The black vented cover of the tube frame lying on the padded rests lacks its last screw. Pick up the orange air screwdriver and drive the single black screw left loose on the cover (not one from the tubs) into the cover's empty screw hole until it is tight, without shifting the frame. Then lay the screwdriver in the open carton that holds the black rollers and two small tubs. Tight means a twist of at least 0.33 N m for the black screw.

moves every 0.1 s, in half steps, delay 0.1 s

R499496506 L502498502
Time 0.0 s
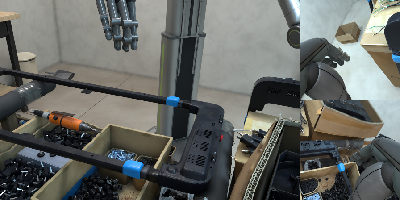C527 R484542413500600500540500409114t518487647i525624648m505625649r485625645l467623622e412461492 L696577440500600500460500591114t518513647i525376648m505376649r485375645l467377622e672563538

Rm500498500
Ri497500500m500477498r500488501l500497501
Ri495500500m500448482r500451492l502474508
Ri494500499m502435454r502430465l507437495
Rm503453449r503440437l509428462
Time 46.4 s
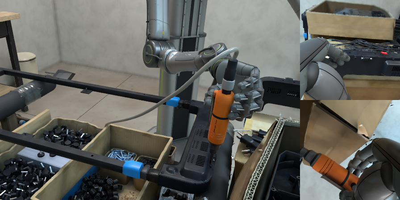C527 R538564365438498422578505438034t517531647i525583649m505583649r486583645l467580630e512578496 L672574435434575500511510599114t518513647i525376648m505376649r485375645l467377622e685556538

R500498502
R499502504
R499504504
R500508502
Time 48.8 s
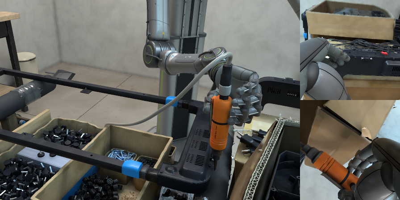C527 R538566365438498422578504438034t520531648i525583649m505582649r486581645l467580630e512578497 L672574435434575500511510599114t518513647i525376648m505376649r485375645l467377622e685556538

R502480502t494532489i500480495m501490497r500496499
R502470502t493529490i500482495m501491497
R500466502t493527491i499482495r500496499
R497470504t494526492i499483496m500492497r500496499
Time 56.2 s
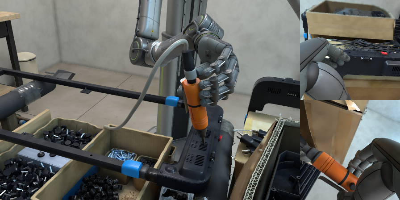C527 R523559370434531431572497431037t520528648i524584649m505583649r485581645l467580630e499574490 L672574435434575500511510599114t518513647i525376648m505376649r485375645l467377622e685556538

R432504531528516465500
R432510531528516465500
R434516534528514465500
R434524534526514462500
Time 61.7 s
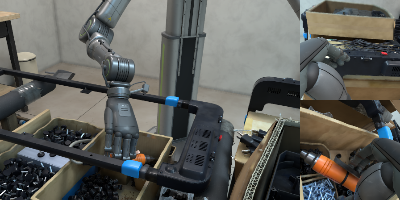C527 R482623397475596491541502409054t518520648i525591649m505592649r485593645l467593630e451562503 L671573435434576500511510599114t518513647i525376648m505376649r485375645l467377622e685556538

R501476506t500493500i500507500m500507500r500507500l501507500
R502456509t500490500i500510500m500512500r500511500l500508500
R503436507t500492500i500508500m500511499r500508500l501504500
R502418509m500508499l500503500
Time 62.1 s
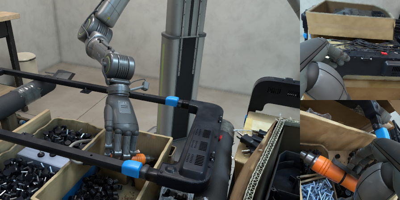C527 R482620398475596491540502409066t518514648i525598650m505599650r485599645l467600630e449561504 L671573435434575500511510599114t518513647i525376648m505376649r485375645l467377622e685556538

R504404511m500501500l500503500
R505392515m500497500
R505386517
R506382520
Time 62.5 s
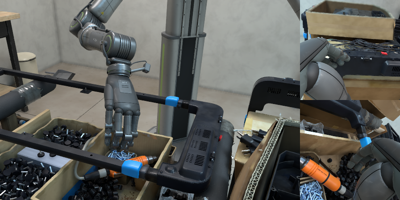C527 R482604399475596490540502409076t518510648i525602650m505604649r485603645l467605630e442555501 L671573435434575500511510599114t518513647i525376648m505376649r485375645l467377622e685555538

R506380520
R507396516
R504434511
hold
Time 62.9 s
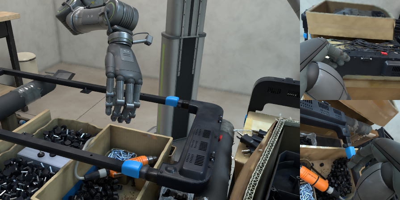C527 R483584402475596490541501409075t518509648i525602650m505603649r485603645l467605630e433543497 L671573435434575500511510599114t518513647i525376648m505376649r485375645l467377622e685555538

hold
hold
hold
hold
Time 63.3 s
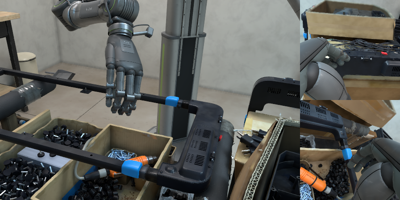C527 R484581402475596491540502409075t518509648i525602650m505603649r485603645l467605630e431541496 L671573435434576500511510599114t518513647i525376648m505376649r485375645l467377622e685555538

hold
R502498502
hold
hold
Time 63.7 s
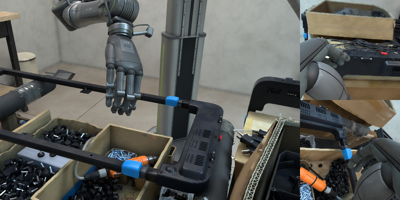C527 R484581402475596491541502409075t518509648i525602650m505603649r485603645l467605630e431541496 L671573435434576500511510599114t518513647i525376648m505376649r485375645l467377622e685555538

R502496502
hold
hold
hold
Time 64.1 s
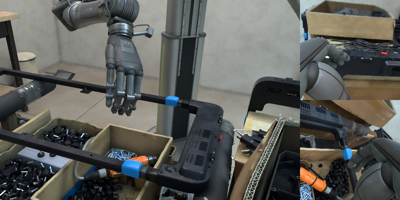C527 R484581402475596491540502409075t518509648i525602650m505603649r485603645l467605630e432541496 L671573435434576500511510599114t518513647i525376648m505376649r485375645l467377622e685555538

done
